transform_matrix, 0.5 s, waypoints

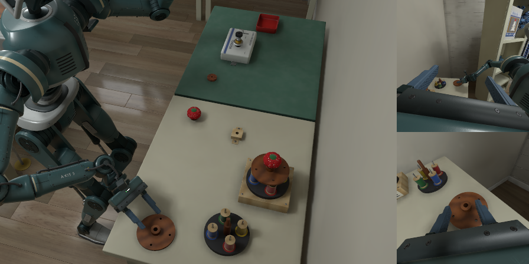R 502 -382 895, 77 -34 -53, -41 -91 0, 56. L 403 157 1335, 10 -99 -7, -97 -8 -23, 110. Base. Camera 800 -884 1947, -18 63 -76, 96 27 0
right matrix: 0.487 -0.406 0.773 0.502 -0.221 -0.914 -0.341 -0.382 0.845 -0.005 -0.534 0.895; gripper: 0.056
left matrix: -0.220 -0.971 0.097 0.403 -0.089 -0.079 -0.993 0.157 0.971 -0.227 -0.069 1.335; gripper: 0.110
base: 0.000 0.000 0.000

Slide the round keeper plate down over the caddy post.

right matrix: 0.484 -0.421 0.767 0.498 -0.225 -0.907 -0.355 -0.386 0.845 -0.001 -0.534 0.889
left matrix: -0.220 -0.971 0.097 0.404 -0.089 -0.079 -0.993 0.157 0.971 -0.227 -0.069 1.335
